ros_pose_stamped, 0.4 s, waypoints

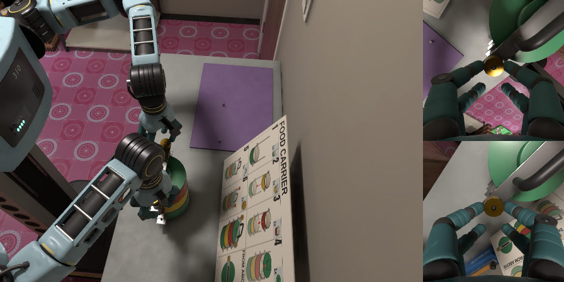R 464 -171 200, 0 0 -100, 70 71 0, 25, tips 18 -20 131, 19 21 131, -19 20 131, -19 -20 131. L 440 16 199, 0 0 -100, -71 -71 0, 24, tips 19 20 131, 19 -20 131, -19 -20 131, -19 20 131. Base. Camera 617 -453 916, -5 55 -83, 100 9 0
right_pose: {position: {x: 0.4636, y: -0.1706, z: 0.1996}, orientation: {x: 0.380, y: 0.925, z: 0.002, w: 0.000}}
right_gripper: {position: 0.0246}
right_thumb: {thumb_x: 0.0181, thumb_y: -0.0197, thumb_z: 0.1311}
right_index: {index_x: 0.0186, index_y: 0.0211, index_z: 0.1309}
right_middle: {middle_x: -0.0186, middle_y: 0.0200, middle_z: 0.1307}
right_ring: {ring_x: -0.0186, ring_y: -0.0201, ring_z: 0.1306}
left_pose: {position: {x: 0.4398, y: 0.0158, z: 0.1991}, orientation: {x: -0.924, y: 0.382, z: 0.000, w: 0.002}}
left_gripper: {position: 0.0238}
left_thumb: {thumb_x: 0.0186, thumb_y: 0.0200, thumb_z: 0.1314}
left_index: {index_x: 0.0186, index_y: -0.0200, index_z: 0.1312}
left_middle: {middle_x: -0.0186, middle_y: -0.0197, middle_z: 0.1310}
left_ring: {ring_x: -0.0186, ring_y: 0.0200, ring_z: 0.1309}
base: {forward: 0.0000, left: 0.0000, turn_left: 0.000}

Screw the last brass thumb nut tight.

right_pose: {position: {x: 0.4609, y: -0.1729, z: 0.1990}, orientation: {x: 0.476, y: 0.879, z: 0.000, w: 0.000}}
right_gripper: {position: 0.0047}
right_thumb: {thumb_x: 0.0181, thumb_y: 0.0044, thumb_z: 0.1201}
right_index: {index_x: 0.0186, index_y: -0.0144, index_z: 0.1121}
right_middle: {middle_x: -0.0186, middle_y: -0.0143, middle_z: 0.1125}
right_ring: {ring_x: -0.0186, ring_y: 0.0140, ring_z: 0.1124}
left_pose: {position: {x: 0.4430, y: 0.0186, z: 0.1985}, orientation: {x: -0.878, y: 0.479, z: -0.001, w: -0.001}}
left_gripper: {position: 0.0048}
left_thumb: {thumb_x: 0.0187, thumb_y: 0.0010, thumb_z: 0.1225}
left_index: {index_x: 0.0186, index_y: 0.0096, index_z: 0.1164}
left_middle: {middle_x: -0.0186, middle_y: 0.0084, middle_z: 0.1175}
left_ring: {ring_x: -0.0186, ring_y: -0.0083, ring_z: 0.1174}
